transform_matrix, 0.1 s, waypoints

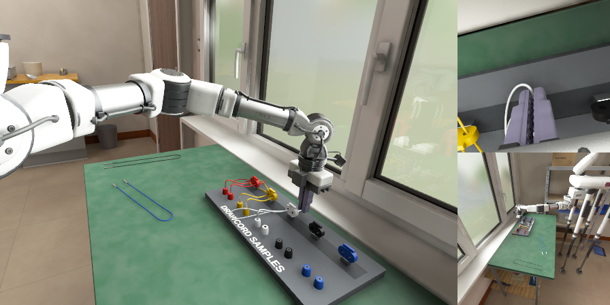R 854 -41 55, 0 1 -100, -12 -99 -1, 3. Base. Camera 320 -412 452, 55 75 -37, 81 -58 3
matrix: 0.993 -0.122 -0.002 0.854 -0.122 -0.993 0.007 -0.041 -0.003 -0.007 -1.000 0.055; gripper: 0.003
base: 0.000 0.000 0.000

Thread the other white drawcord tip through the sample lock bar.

matrix: 0.993 -0.122 -0.004 0.835 -0.122 -0.993 0.007 -0.039 -0.005 -0.006 -1.000 0.054; gripper: 0.000
base: 0.000 -0.001 0.000
